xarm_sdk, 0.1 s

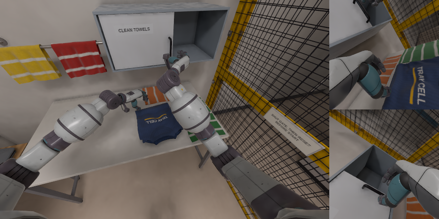R 812 -56 496, 95 32 1, 32 -95 0, 46, tips 21 25 153, 30 91 155, 6 91 154. L 724 157 194, 30 -21 -93, -76 53 -37, 55, tips 21 -20 153, 30 -96 155, 6 -96 155. Base. Head 0 46. Camera 117 -1 764, 69 0 -72, 0 -100 0
right.set_servo_cartesian([811.6, -56.4, 496.2, -7.2, -89.5, -154.2])
right.set_gripper_position(328)
right.move_thumb(20.8, 24.5, 152.8)
right.move_index(30.0, 90.8, 154.9)
right.move_middle(5.8, 90.8, 154.4)
left.set_servo_cartesian([724.2, 157.4, 193.9, -158.4, 0.1, -124.9])
left.set_gripper_position(394)
left.move_thumb(21.3, -20.3, 153.2)
left.move_index(29.5, -95.9, 154.7)
left.move_middle(6.0, -95.8, 154.6)
base.move(0.0, 0.0, 0.0)
head.move(-0.1, 46.0)

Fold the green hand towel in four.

right.set_servo_cartesian([799.6, -59.4, 496.2, 2.4, -89.6, -163.7])
right.set_gripper_position(330)
right.move_thumb(21.0, 24.5, 153.3)
right.move_index(30.1, 90.9, 155.0)
right.move_middle(5.8, 90.9, 154.5)
left.set_servo_cartesian([724.3, 158.3, 193.6, -158.4, 0.1, -124.9])
left.set_gripper_position(395)
left.move_thumb(21.4, -20.1, 153.2)
left.move_index(29.5, -96.1, 154.7)
left.move_middle(6.0, -96.5, 154.1)
base.move(0.1, 0.1, 0.0)
